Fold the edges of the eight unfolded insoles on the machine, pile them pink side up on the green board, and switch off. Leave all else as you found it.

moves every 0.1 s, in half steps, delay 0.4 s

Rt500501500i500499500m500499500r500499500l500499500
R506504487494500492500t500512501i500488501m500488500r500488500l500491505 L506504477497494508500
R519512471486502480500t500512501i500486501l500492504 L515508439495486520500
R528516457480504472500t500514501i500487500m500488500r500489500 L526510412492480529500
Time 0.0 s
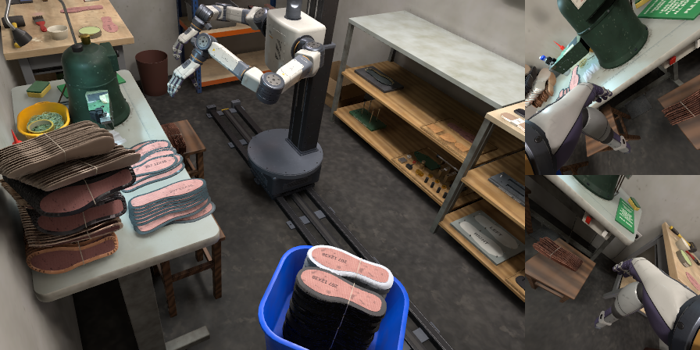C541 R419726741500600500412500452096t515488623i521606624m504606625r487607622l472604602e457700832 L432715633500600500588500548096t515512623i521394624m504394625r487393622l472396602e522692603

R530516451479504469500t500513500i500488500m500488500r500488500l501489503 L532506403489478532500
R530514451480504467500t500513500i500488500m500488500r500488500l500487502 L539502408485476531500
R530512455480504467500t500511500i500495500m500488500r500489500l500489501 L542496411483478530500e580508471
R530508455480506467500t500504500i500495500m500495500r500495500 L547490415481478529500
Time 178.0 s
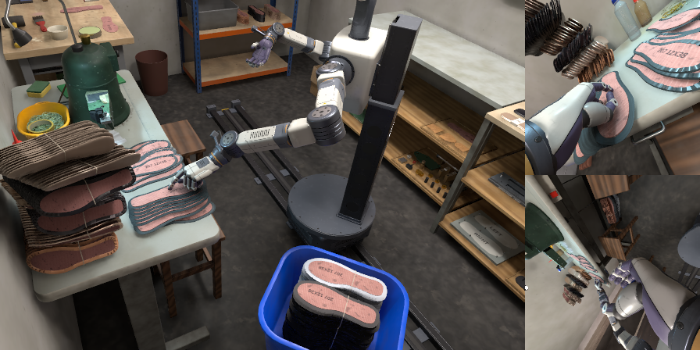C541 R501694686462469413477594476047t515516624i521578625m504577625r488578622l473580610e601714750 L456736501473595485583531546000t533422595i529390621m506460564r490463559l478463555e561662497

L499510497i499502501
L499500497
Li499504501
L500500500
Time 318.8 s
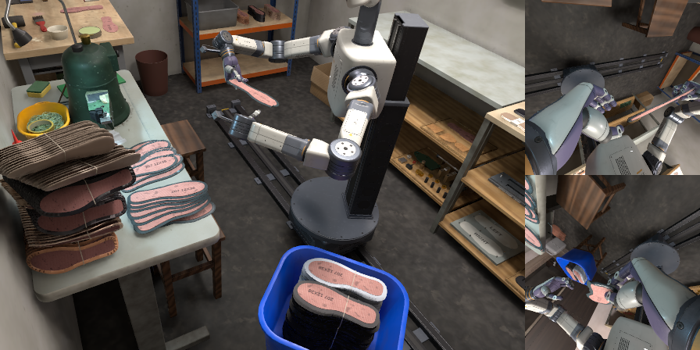C541 R491699619556494417497600491000t515538624i521551626m504554625r487547622l472549610e526702706 L515699552532496595512401492040t515480624i521425626m505426626r487425622l472424609e587680477

B498512587
B499512587
Rt505514496 B499513587
B500513588
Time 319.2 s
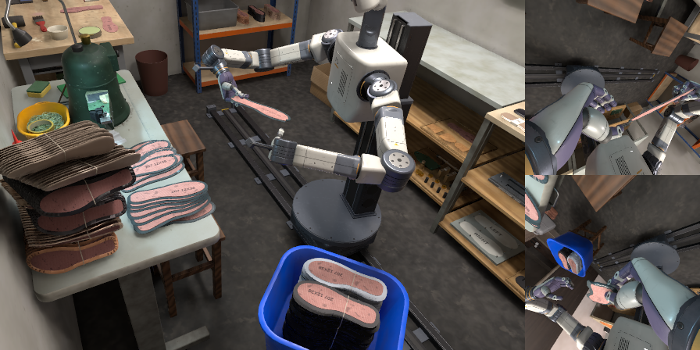C541 R495699588572494431499600491000t515538624i521551626m504554625r487547622l472549610e514702684 L533699527511496599513401494040t515480624i521425626m505426626r487425622l472424609e615680471

B501513587
B501513587
B502513586
B503512586
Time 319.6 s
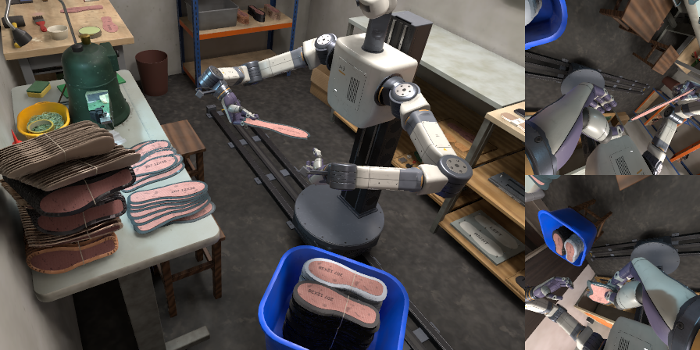C541 R511699547589494455501600490000t515538625i521551626m504554625r487547622l472549610e500702640 L565699500482496598515401498040t515480624i521426626m505426626r487425622l472424609e664680470

B504511584
B504510581
B504509577
B505508574
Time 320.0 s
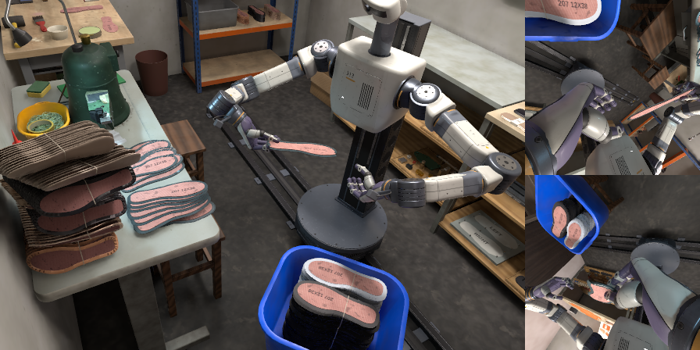C541 R533699516598494479504600491000t516538625i522551626m504554625r487547622l472549610e498702603 L597699484458496590515401502040t515480624i521425626m505426626r487425622l472424609e700680480

B505508571
B504507568
B505506564
B505505561
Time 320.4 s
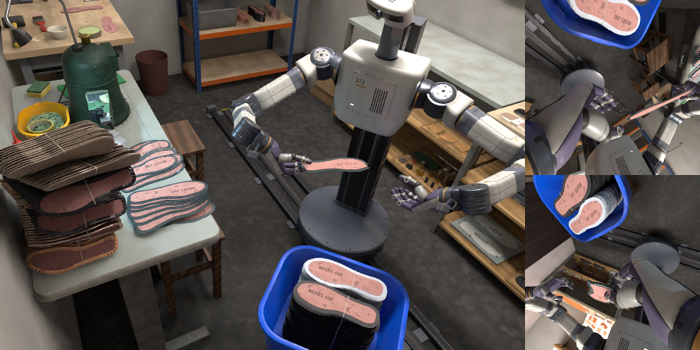C541 R558699492600495502506600492000t516538625i522551626m504554625r487547622l472549610e504702569 L628699476437496578514401506040t515480624i521425626m505426626r487425622l472424609e729680496

B504504556
B503503551
B503503546
B503503541
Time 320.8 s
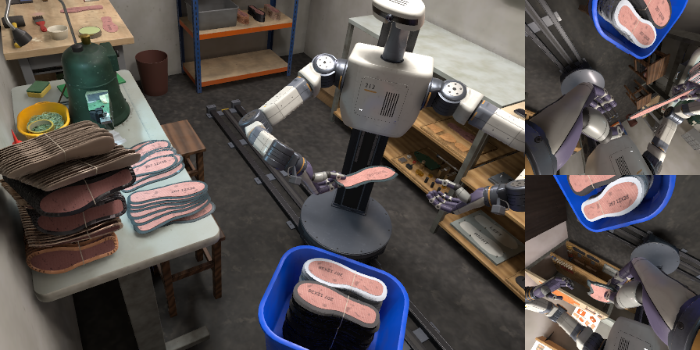C541 R583699477597495522507600493000t516538625i522551626m504554625r487547622l472549610e514702542 L654699475423496564512401508040t515480624i521426626m505426626r487425622l472424609e748680514

B503502536
B503502530
B502501525
B501501519
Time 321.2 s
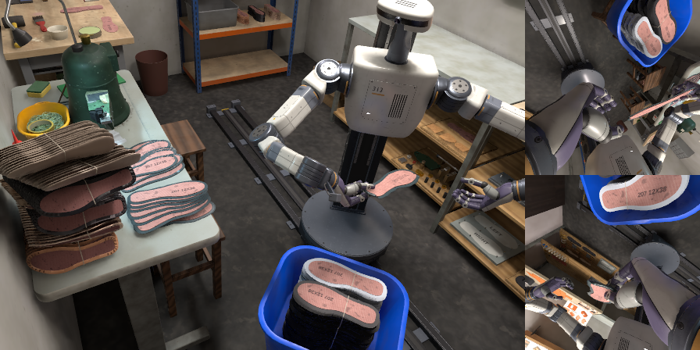C541 R600699471594495535508600494000t516538625i522551626m504554625r487547622l472549610e521702528 L671699478415496553511401510040t515480624i521426626m505426626r487425622l472424609e757680527

B501501514
B501500508
hold
hold
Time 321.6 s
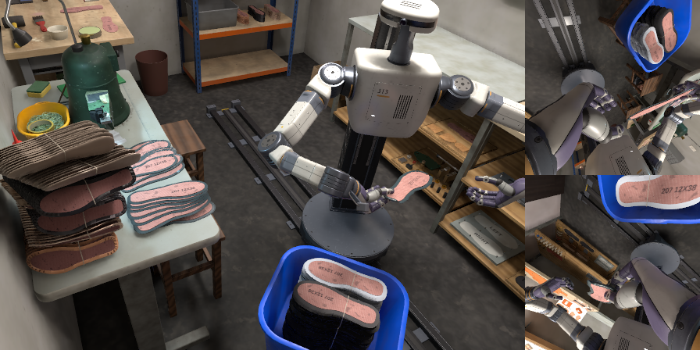C541 R613699467590495544508600495000t516538625i522551626m504554625r487547622l472549610e529702516 L683699481411496544510401511040t515480624i521426626m505426626r487425622l472424609e765680539

hold
hold
hold
hold
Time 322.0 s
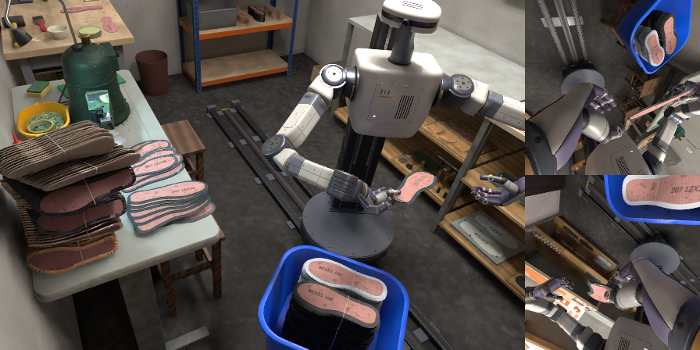C541 R616699466589495545508600495000t516538625i522551626m504554625r487547622l472549610e530702514 L685699482410496543510401511040t515480624i521425626m505426626r487425622l472424609e765680541

R482500496500522500500
R465498492502546501500
R447498488502560501500
R441498486502560501500
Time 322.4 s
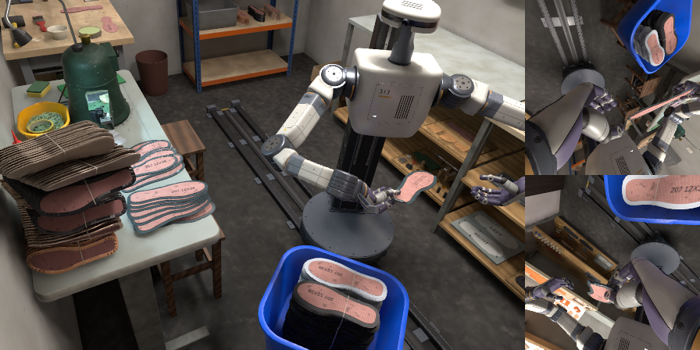C541 R615699466589495545508600495000t516538625i522551626m504554625r487547622l472549610e530702514 L685699482410496543510401511040t515480624i521426626m505426626r487425622l472424609e765680541

R434500483501558503500
R428498481502558501500
R419498482502560501500
R412500486502560501500
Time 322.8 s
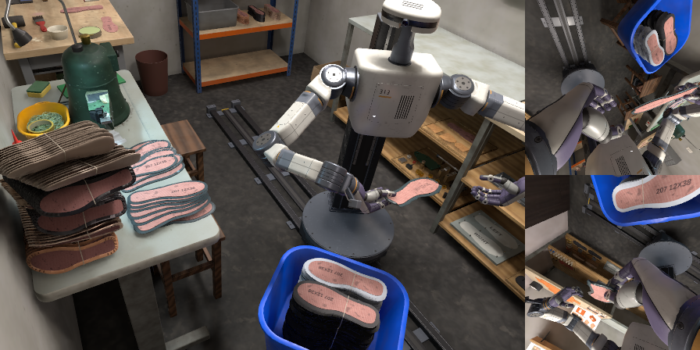C541 R609699463598495517506600494000t516538625i522551626m504554624r487547622l472549610e518704526 L685699482410496543510401511040t515480624i521426626m505426626r487425622l472424609e765680541

R403498487502560501500t503514495
R398498490502558501500
R390498493500558500500
R382500497501560498500
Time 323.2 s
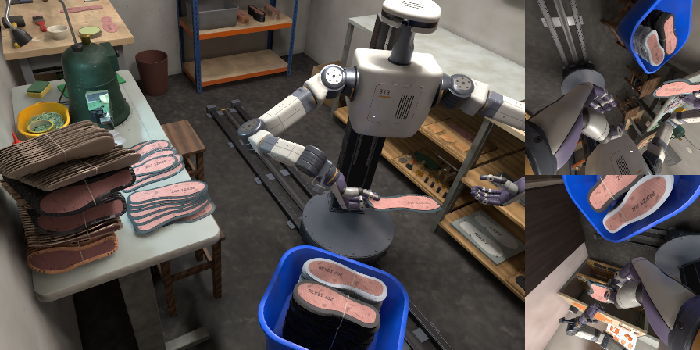C541 R596699458598496481503600493000t516538625i522551626m504554624r487547622l472549610e508701537 L685699482410496543510401511040t515480624i521425626m505426626r487425622l472424609e765680541

R377500502503560499500
R375498507503558499500
R375498514502558501500
R373500519502556501500
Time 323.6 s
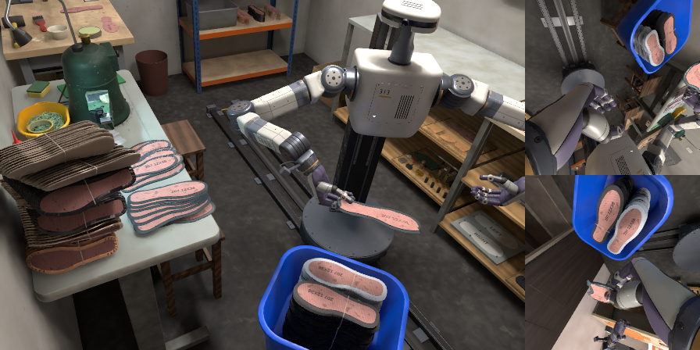C541 R572698455579496439500600493000t515538625i522551626m504554624r487547622l472549610e495689559 L685699482410496543510401511040t515480624i521425626m505426626r487425622l472424609e765680541

R375498524501554498500
R373498530501556498500
R375498537501556498500
R377500542501554498500
